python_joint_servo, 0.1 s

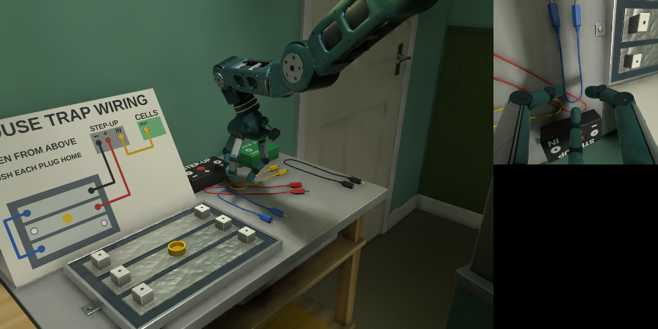R joints -7 43 42 -18 -105 -69, 545 75 66, -9 31 -94, 35 90 26, 40, tips 0 -32 152, 23 13 152, -23 13 152. Torso joints 811. Camera -305 535 510, 80 -46 -40, -50 -87 0
arm.servo_j([-0.129, 0.749, 0.738, -0.312, -1.837, -1.197])
arm.gripper.move(0.040)
arm.move_thumb(0.000, -0.032, 0.152)
arm.move_index(0.023, 0.013, 0.152)
arm.move_middle(-0.023, 0.013, 0.152)
torso.move(0.811)

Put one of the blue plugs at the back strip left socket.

arm.servo_j([-0.159, 0.727, 0.760, -0.364, -1.802, -1.400])
arm.gripper.move(0.029)
arm.move_thumb(0.000, -0.030, 0.151)
arm.move_index(0.017, 0.009, 0.150)
arm.move_middle(-0.017, 0.009, 0.150)
